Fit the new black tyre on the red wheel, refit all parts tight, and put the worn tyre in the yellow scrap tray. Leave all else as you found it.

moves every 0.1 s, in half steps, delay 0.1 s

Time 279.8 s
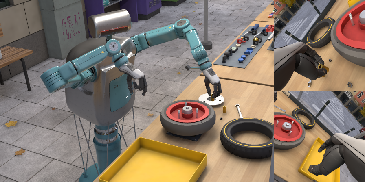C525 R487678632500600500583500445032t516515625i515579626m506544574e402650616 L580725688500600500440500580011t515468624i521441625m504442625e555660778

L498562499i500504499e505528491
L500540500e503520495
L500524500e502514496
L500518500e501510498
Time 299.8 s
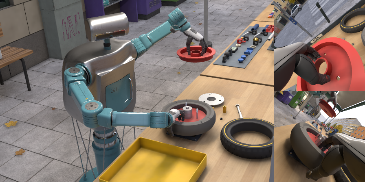C525 R528726631524591535551458575074t515502624i521592625m504592625e438689606 L566676731500600500405500532050t516487625i522422625m504421626e547655807

Rt500506500i500494500m500495500
Rt500505500i500495500m500495500
Rt500505500i500495500m500495500
Rt500505500i500495500m500495500
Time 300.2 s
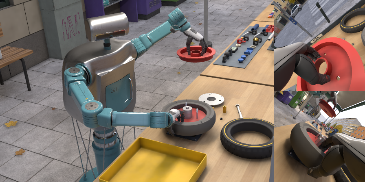C525 R528726631524591535551458575061t515509624i521584625m504586625e438689606 L566676731500600500405500532050t516487625i522422625m504421626e547655807

Rt500505500i500495500m500495500
Rt500504500i500495500m500495500
Rt500499500i500495500m500495500
Ri500495500m500495500
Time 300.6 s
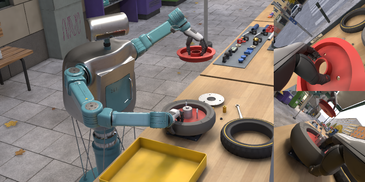C525 R528727630524591535551458575050t515513624i521578625m504579625e438689606 L566676731500600500405500532050t516487625i522422625m504421626e547655807

Ri500495500m500495500
Ri501495500m500495500
Ri501495500m500495500
Ri501500500m500495500
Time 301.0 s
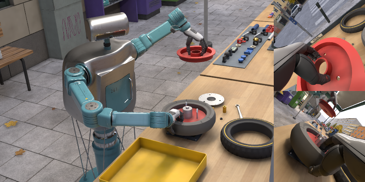C525 R528726631524591535551458575046t515512624i521572625m504572625e438689606 L566676731500600500405500532050t516487625i522422625m504421626e547655807

Ri500501500m500495500
Rt500508500i499496499m500498499
Rt501520497i499487497m500495497
Rt502531493i499480494m500491496
R498500499t502533492i499479494m500489496
Rt502533491i499478493m500487496
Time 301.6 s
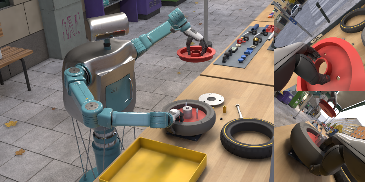C525 R528727631523591535551458575040t515516624i520571625m504571625e438689606 L566676731500600500405500532050t516487625i522422625m504421626e547655807

Rt502529493i500479494
Rt502522496i500484496m500490498
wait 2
R498492499
R498484499
R498472499t502525495i500483496
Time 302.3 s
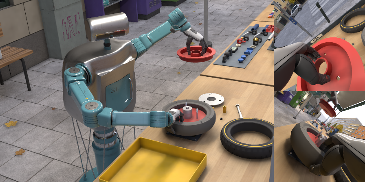C525 R528726631523591534551459575040t515515624i521570625m504570626e438689606 L566676731500600500405500532050t516487625i522422625m504421626e547655807

R500462500t502529493i500482495m501490496
R500458500t502532492i500479494m501489496
R498458499t502534491i499478493m501488495
R496452498
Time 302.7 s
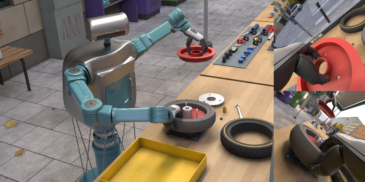C525 R528720631522592533552460576041t515515624i521572626m505571626e438686605 L566676731500600500405500532050t516487625i522422625m504421626e547655807

R495448497e497480496
R496442495e495478497
R495434493e495478497
R496424495e495476497
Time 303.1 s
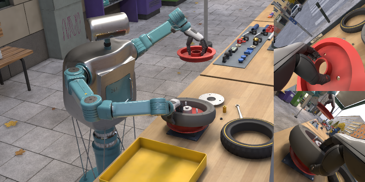C525 R528712631521593531552462577041t514516624i520573626m505572627e438680605 L566676731500600500405500532050t516487625i522422625m504421626e546655807

R497416496e498474499
R499414502e502474501
R499418502t505533492e504480502
R496430498e504492502
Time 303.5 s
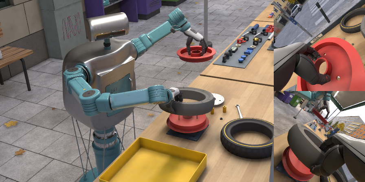C525 R528696630521592532552462576041t512516624i521572626m505572627e439673605 L566676731500600500405500532050t516487625i522422625m504421626e546655807

R493446492507502495500e498496499
R483466481507506495500e477500492
R471480466507510495500t507533492e460504485
R457488449507514495500e447506480
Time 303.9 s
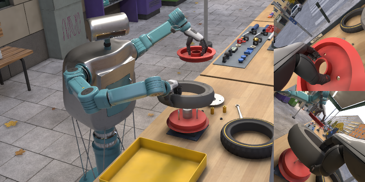C525 R525689626523592531555462574041t513515624i521572626m505572627e436672604 L566676731500600500405500532050t516487625i522422625m504421626e547655807

R449490435506518497500e431508480
R444492428506522497500e428508481
R440492423505522496500e426508484
R438492422505522496500e429508488
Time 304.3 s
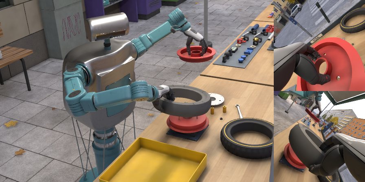C525 R514689611526593526566463565041t516515624i520572626m505571626e422672601 L566676731500600500405500532050t516487625i522422625m504421626e546655807

R438492422508522493500e431508492
R438490422508522493500e437506495
R438490422506522494500e445504497
R438492422503522495500e447506501
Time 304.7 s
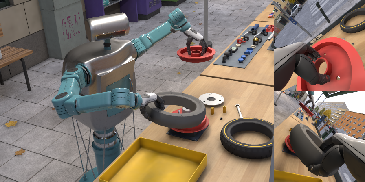C525 R501689594531593522576462553041t517515624i520572626m505571626e409672599 L566676731500600500405500532050t516487625i522422625m504421626e547656807

R440492423503522495500t502534492m500489495e453504502
R440492423503522495500e460504503
R439492425503522495500e461500504
R437492424503522495500
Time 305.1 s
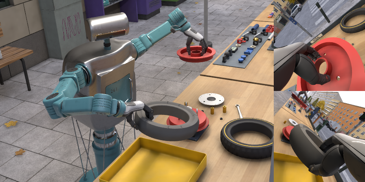C525 R488689577532593516584464541041t516515624i520572626m505571626e401672600 L566676731500600500405500532050t516487625i522422625m504421626e546655807

R439492425503522495500
R445496431504520493500
R452506442504518493500
R464524457501514494500
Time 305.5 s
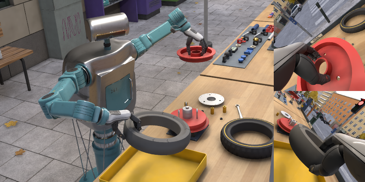C525 R477690562534594511589465527041t515515624i520572626m505571626e398672600 L566676731500600500405500532050t516487625i522422625m504421626e547655807

R476540473501508494500
R489550487502504492500
R495548497
R496532503503500490500
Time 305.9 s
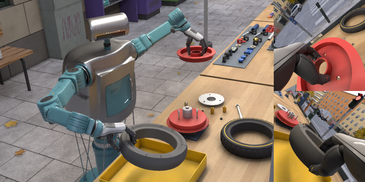C525 R474702558533594509591465523041t515515624i520572626m505571626e395677601 L566676731500600500405500532050t516487625i522422625m504421626e547655807

R496516503501500489500 Lt501470493i498519496m501511497
R499502502502500488500
hold
hold
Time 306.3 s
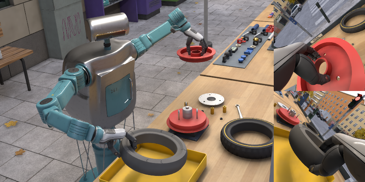C525 R473705558535593509590464523041t515515624i520572626m505571626e394678601 L566676731500600500405500532050t515487624i521422625m504421626e547655807

hold
R498490504501500489500
hold
R497494501
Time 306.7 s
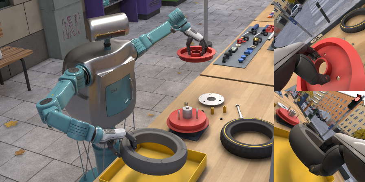C525 R474705558536593509590463523041t515515624i520572626m505571626e394678601 L566676731500600500405500532050t515487624i521422625m504421626e547655807

R499502502
R501514503
R501530503e492506502
R499540502503502490500e494510499
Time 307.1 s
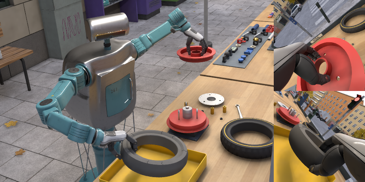C525 R474710558536593509590463523041t515515624i520572626m505571626e394679601 L566676731500600500405500532050t515487624i521422625m504421626e547655807

R499542502
R499542502
R498542504
R499538502
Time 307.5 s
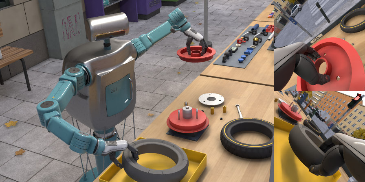C525 R474721558536593509590462522041t515515624i520572626m505571626e393683601 L566676731500600500405500532050t515487624i521422625m504421626e547655807

R499530502
R499522502
R498520504
R498520504
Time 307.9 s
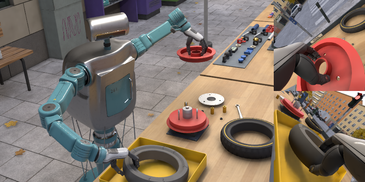C525 R474729558537592509590462522041t515515624i520571626m505571626e394686601 L566676731500600500405500532050t515487624i521422625m504421626e547655807

R499524502
R501522503
R501518503t504535491i500480494
R501510503
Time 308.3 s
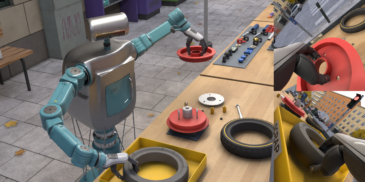C525 R474734558539592510589460522040t515514624i520569625m505569625e395688602 L566676731500600500405500532050t515487624i521422625m504421626e546655807

R500504504t504537490m500491497
R500500504
hold
hold
R501504503498500508500t502519497i500490497m500496498
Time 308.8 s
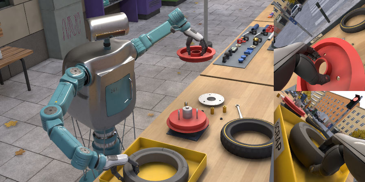C525 R474735558540591510589459522040t515514624i521569625m505569626e395689602 L566676731500600500405500532050t515487624i521422625m504421626e546655807

Rt500499500i500499500m500499500
R501500503i500501500m500501500
Rt500499499i500503500m500503500
Ri500503500m500504500
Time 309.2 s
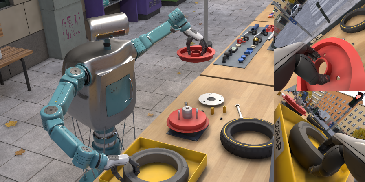C525 R474735558537593509590462522044t515510624i521569625m505569625e395688602 L566676731500600500405500532050t515487624i521422625m504421626e546655807

Rt500499500i500504500m500504500
Rt500495500i500511500m500510500
Rt500490500i500515500m500515500
Rt501489500i500517500m500517500
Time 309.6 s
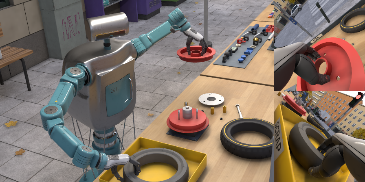C525 R475735558536593509590462522055t515507624i521578625m505578625e395688602 L566676731500600500405500532050t515487624i521422625m504421626e546655807

Rt501495501
Rt500500501
Rm499502500
Rt500502500
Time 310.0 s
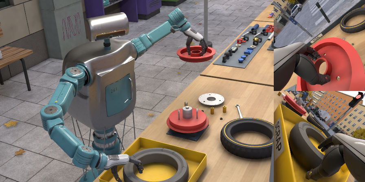C525 R474735558536593509590463522075t515502625i521592625m504592626e395688602 L566676731500600500405500532050t515487624i521422625m504421626e547655807

hold
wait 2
R500486500t500496500i500503500m500503500
R500468500t500495500i500505500m500505500
R498442499
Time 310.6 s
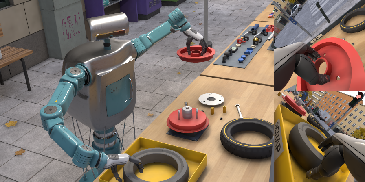C525 R474732558536593509590463522081t515499625i521594625m504595626e395687601 L566676731500600500405500532050t515487624i521422625m504421626e547655807

R498420499
R499404502
R499398502
R498396499
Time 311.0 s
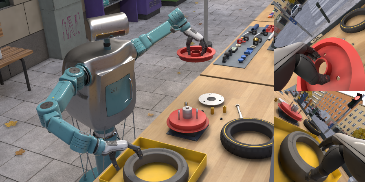C525 R474713558536593509590463522085t515497625i521596625m504597626e393681601 L566676731500600500405500532050t515487624i521422625m504421626e547655807

R498400499
R500424500
R500454500
R500478500
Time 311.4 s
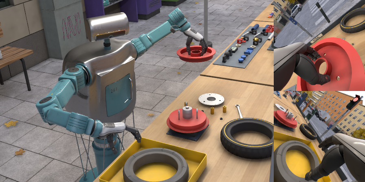C525 R474697558536593509590463522085t515497625i521596625m504597626e395676601 L566676731500600500405500532050t515487624i521422625m504421626e547655807

hold
hold
hold
B504500504
B516499516
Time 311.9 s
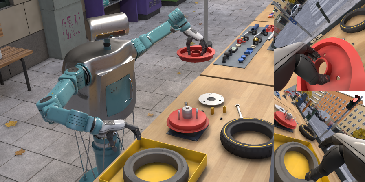C525 R475696558536593509590463523085t515497625i521596625m504597626e396676600 L566676732500600500405500531050t515487624i521422625m504421626e547655807

B532499532
B544499543
B548500547
B544500543
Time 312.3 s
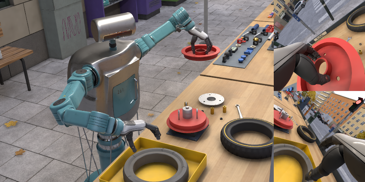C525 R504696554535593513587463531085t515497625i521596625m504597626e426676587 L577676736500600500402500522050t515487624i521422625m504421626e551655810

B532499531
B515499515
hold
R492496502499500497500
